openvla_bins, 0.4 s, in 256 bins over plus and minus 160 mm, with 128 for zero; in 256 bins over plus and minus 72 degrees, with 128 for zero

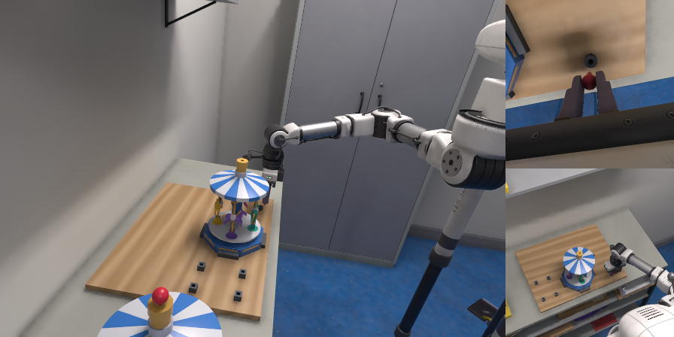R 45 101 1086, -12 90 42, 12 -41 90, 18. Base. Camera 611, 12 -90 -42

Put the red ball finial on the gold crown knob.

127 84 93 127 128 129 30 128 128 128
